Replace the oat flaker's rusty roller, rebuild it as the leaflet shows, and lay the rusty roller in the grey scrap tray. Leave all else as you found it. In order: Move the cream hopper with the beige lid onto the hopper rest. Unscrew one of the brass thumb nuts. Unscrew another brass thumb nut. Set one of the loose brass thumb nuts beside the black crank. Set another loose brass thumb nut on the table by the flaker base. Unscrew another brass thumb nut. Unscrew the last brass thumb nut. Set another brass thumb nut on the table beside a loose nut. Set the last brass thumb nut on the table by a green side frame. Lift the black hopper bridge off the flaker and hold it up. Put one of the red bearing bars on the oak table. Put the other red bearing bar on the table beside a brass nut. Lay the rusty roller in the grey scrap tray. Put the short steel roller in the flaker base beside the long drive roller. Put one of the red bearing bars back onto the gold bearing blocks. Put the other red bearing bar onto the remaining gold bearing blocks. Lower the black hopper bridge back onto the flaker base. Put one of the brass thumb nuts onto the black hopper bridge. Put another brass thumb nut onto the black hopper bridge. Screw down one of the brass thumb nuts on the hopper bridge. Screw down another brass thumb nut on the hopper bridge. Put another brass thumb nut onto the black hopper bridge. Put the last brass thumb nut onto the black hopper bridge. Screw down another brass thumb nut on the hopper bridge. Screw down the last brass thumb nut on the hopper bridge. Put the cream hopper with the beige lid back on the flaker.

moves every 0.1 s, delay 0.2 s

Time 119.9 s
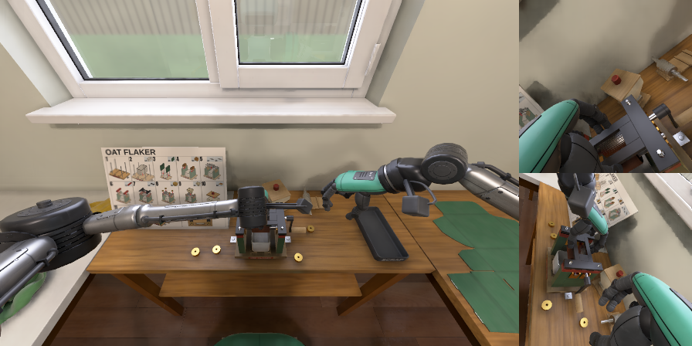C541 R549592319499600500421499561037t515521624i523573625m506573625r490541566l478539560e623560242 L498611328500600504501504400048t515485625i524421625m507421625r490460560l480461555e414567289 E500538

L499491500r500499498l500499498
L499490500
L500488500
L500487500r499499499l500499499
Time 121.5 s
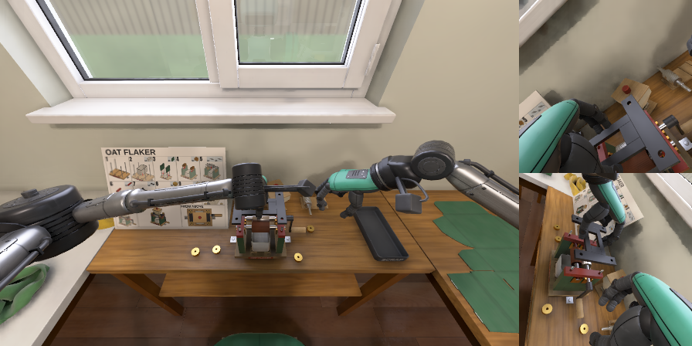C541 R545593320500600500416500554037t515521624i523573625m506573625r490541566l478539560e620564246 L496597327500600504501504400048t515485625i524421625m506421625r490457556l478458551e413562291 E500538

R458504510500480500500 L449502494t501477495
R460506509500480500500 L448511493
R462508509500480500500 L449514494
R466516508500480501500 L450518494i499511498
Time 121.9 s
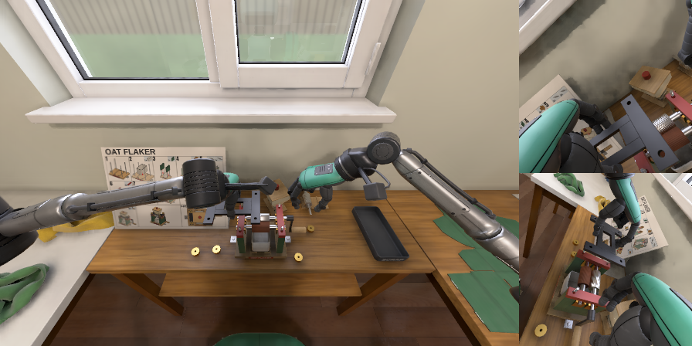C541 R528594324500600500404500528037t515521624i523573625m506573625r490541566l478539560e608574262 L477595325500600503501503400048t515485624i524422625m506421625r490457556l478458551e397558282 E500538

R472521507500482501500 L451520494
R484520504501489501500 L452522494
R495515501501496500500 L452523494
R501508499 L454525494
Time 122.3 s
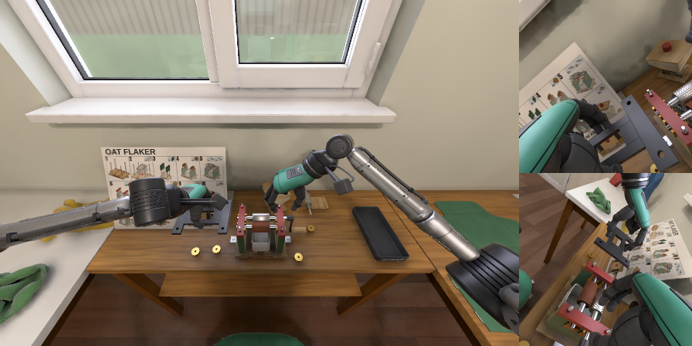C541 R514602328500600500400500499037t515521624i523573625m506573625r490541566l478539560e594580274 L453605322500600503501503400048t515485624i524422625m506421625r490457556l478458551e377552257 E500538

L455527494
L457530494
L458533495
L461536496
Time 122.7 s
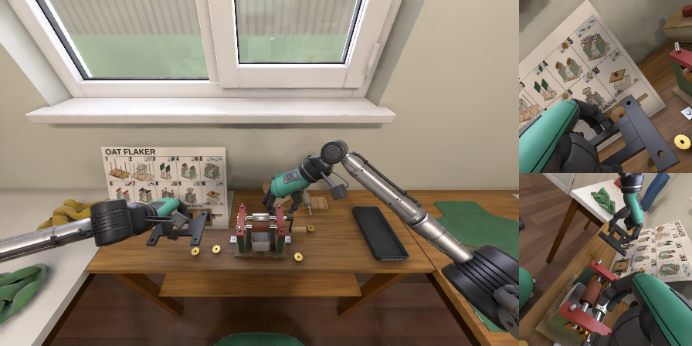C541 R514604328500600500400500499037t515521624i523573625m506573625r490541566l478539560e594580274 L434617320500600503500503400048t515485624i524422625m506421625r490457556l478458551e371544241 E500538

L465538496
L475537496
L485534497500499501500
L494528499
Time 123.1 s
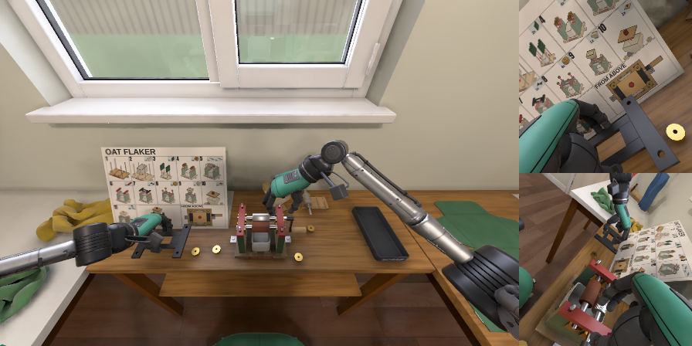C541 R514604328500600500400500499037t515521624i523573625m506573625r490541566l478539560e594580273 L420630318500600503500503400048t515485624i524422625m506421625r490457556l478458551e371542236 E500538

L499520500500500500500
L500510500
R500500500 L500503499
hold
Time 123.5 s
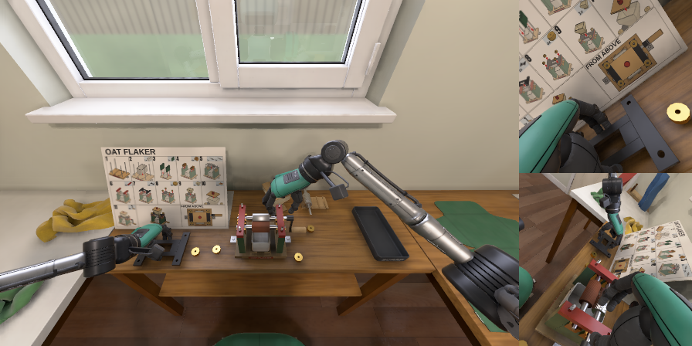C541 R514604327500600500400500499037t515521624i523573625m506573625r490541566l478539560e594580273 L418641317499600503501503400048t515485624i524422625m506421625r490457556l478458551e371546238 E500538

hold
R500506500
R500512500
R500518500
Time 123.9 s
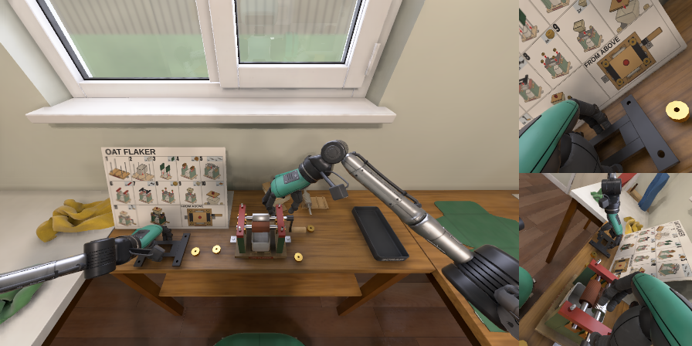C541 R514604328500600500400500499037t515521624i523573625m506573625r490541566l478539560e594580273 L418641317499600503501503400048t515485624i524422625m506421625r490457556l478458551e372546239 E500538

R499520500
R499518499
R500513499
R501507500
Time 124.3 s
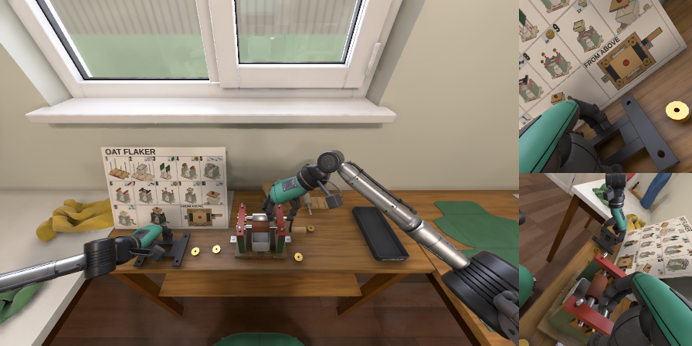C541 R514612328500600500400500499037t515521624i523573625m506573625r490541566l478539560e593582272 L418641317499600503501503400048t515485624i524422625m506421625r490457556l478458551e372546239 E500538

R501503500
Rm500502501
hold
Rm500503501
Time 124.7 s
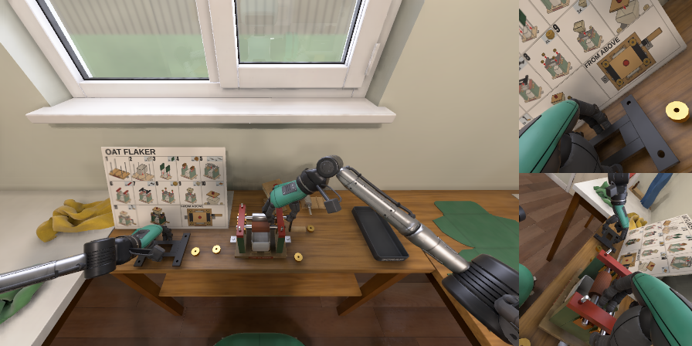C541 R514615328500600500400500499036t515521624i523573625m506571625r490541566l478539560e593583271 L418641318499600503501503400048t515485624i524422625m506421625r490457556l478458551e371546239 E500538

Rt500502500i500498500m500500501
Rt500505500i500495500m500496501
Rt500505500
Rt500505500i500495500m500495500
Rt500504500i500495500m500494500
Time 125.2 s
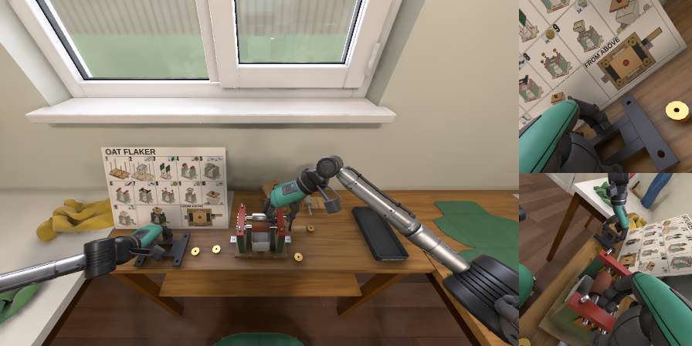C541 R514615328500600500400500499031t515524624i523570625m506569626r490541566l478539560e594583271 L418641317499600503501503400048t515485624i524422625m506421625r490457556l478458551e372546239 E500538

R500500500t500504500i500495500m500494500
Rt500504500i500495500m500495500
Rt500504500i500495500m500499500
Rt500504500i500495500
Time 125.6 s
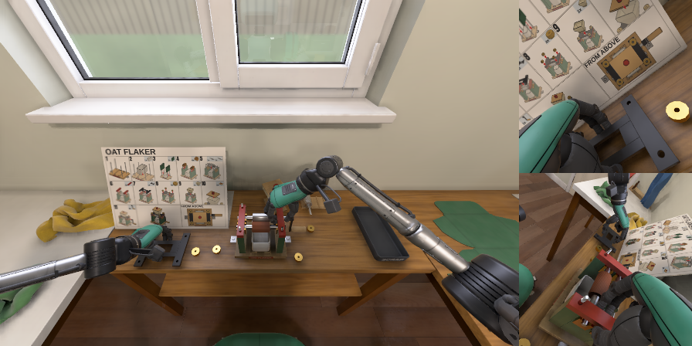C541 R514615328500600500400500499020t515529624i523564625m507563626r490541566l478539560e594583271 L418641317499600503501503400048t515485624i524422625m506421625r490457556l478458551e372546239 E500538

Rt500503499i500498499m500497499
Rt500510497i499495498m499493498r500500498l501501498
Rt501517494i499492497m499490496r500500497
Rt501518494i499491497m499490496l501500497
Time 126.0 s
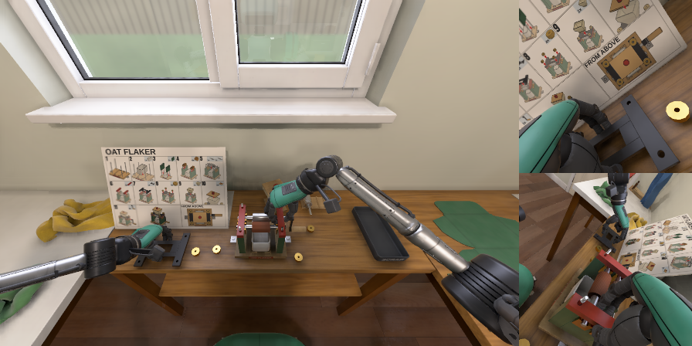C541 R514615328500600500400500499017t515530625i524562626m507563626r490541566l478539560e593583271 L418641317499600503501503400048t515485624i524422625m506421625r490457556l478458551e372546239 E500538

R501499500i499490497m500489495r500500497l501500497
R500497500r500500497
R500493500l500500498
R500490499m499489496r500500497l500500498
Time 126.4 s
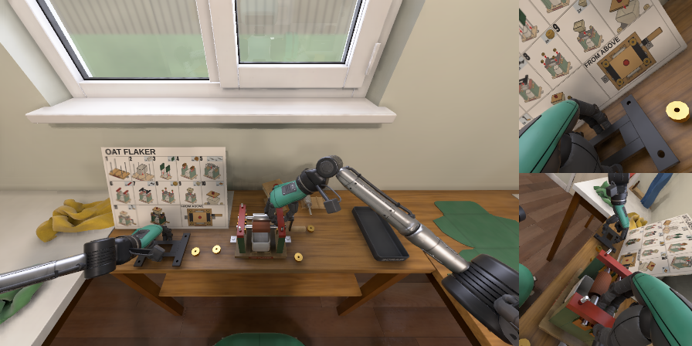C541 R514614327500600500400500499015t515532624i524562625m507562626r490541562l479539556e594583271 L418641317499600503501503400048t515485624i524422625m506421625r490457556l478458551e372546239 E500538

R500488499
R500485500t502517494r500501497l500501498
R500478500
R502472500
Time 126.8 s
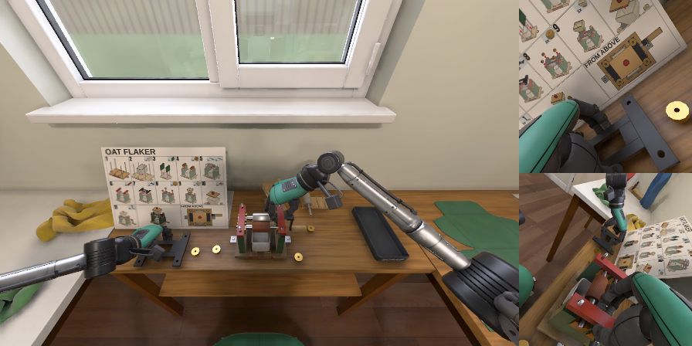C541 R514610327500600500400500499015t515532624i524561625m507561626r490540559l479539554e594582271 L418641317499600503501503400048t515485624i524422625m506421625r490457556l478458551e372546239 E500538

R515479498r500501498l500501498
R531492497
R542507495
R547515495m499491496r500501499l500501499
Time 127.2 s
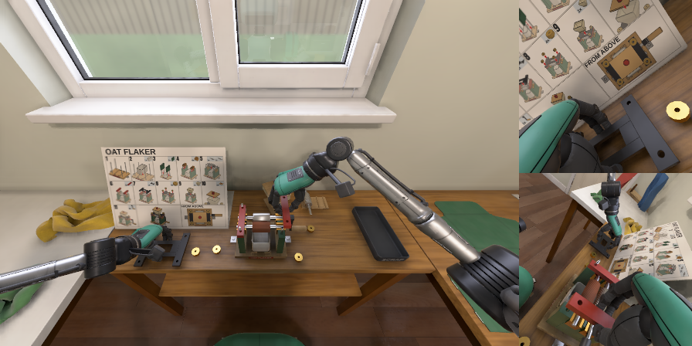C541 R518602327500600500400500499015t516531624i524561625m507561626r490542557l478541552e595579273 L418641317499600503501503400048t515485624i524422625m506421625r490457556l478458551e372546239 E500538

R549521495
R548524495
R547527495
R545528495
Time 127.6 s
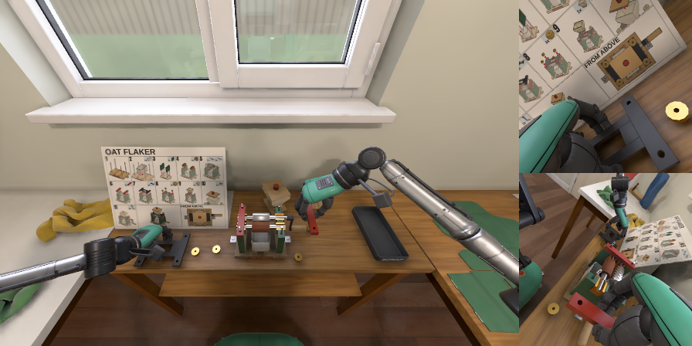C541 R538609325500600500400500499015t516531624i524561625m507561626r490543556l478542551e606577262 L418641317499600503501503400048t515485624i524422625m506421625r490457556l478458551e371546239 E500538

R544530495
R542532495
R540535496
R536537496
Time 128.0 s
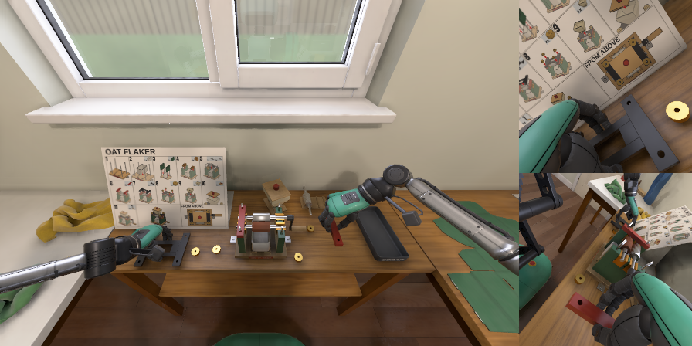C541 R557621323500600500400500499015t516531624i524561625m507561626r490543556l478542550e614574252 L418641317499600503501503400048t515485624i524422625m506421625r490457556l478458551e372546239 E500538

R526535497
R515532498
R506527499
R502522500
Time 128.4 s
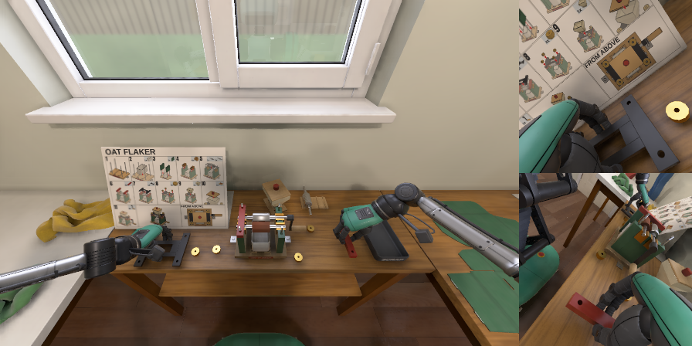C541 R570638322500600500400500499015t516531624i524561625m507561626r490543556l478542550e614575246 L418641317499600503501503400048t515485624i524422625m506421625r490457556l478458551e371546239 E500538

R500513500
hold
hold
Rt500510497i499495498m500495498
